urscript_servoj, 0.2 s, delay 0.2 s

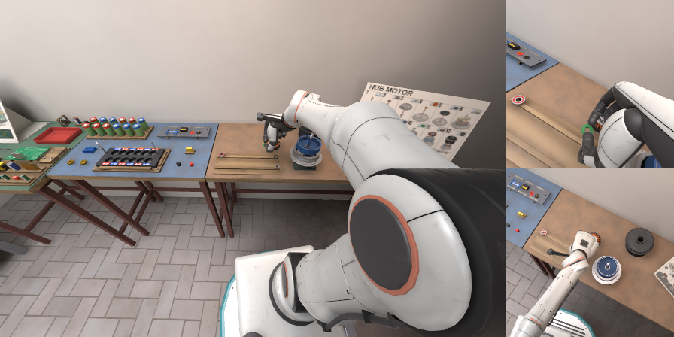R joints 10 -10 123 14 38 -27, 565 1 926, 2 21 -98, 100 -9 0, 6, tips 25 46 155, 25 84 157, 9 63 89, -14 59 80, -31 59 73. Torso joints 352. Base. Head -9 49. Camera 18 145 1415, 65 -10 -75, -15 -99 0
servoj([0.1710, -0.1785, 2.1423, 0.2522, 0.6627, -0.4676])
rq_move(243)
set_thumb([0.025, 0.046, 0.155])
set_index([0.025, 0.084, 0.157])
set_middle([0.009, 0.063, 0.089])
set_ring([-0.014, 0.059, 0.080])
set_little([-0.031, 0.059, 0.073])
set_torso([0.352])
set_base([0.000, 0.000, 0.0000])
set_head([-0.1512, 0.8514])

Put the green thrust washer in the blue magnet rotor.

servoj([0.3748, -0.2090, 2.0262, 0.2415, 0.9259, -0.7122])
rq_move(255)
set_thumb([0.024, 0.052, 0.152])
set_index([0.026, 0.079, 0.154])
set_middle([0.009, 0.064, 0.089])
set_ring([-0.014, 0.060, 0.080])
set_little([-0.031, 0.060, 0.072])
set_base([0.000, 0.000, -0.0002])
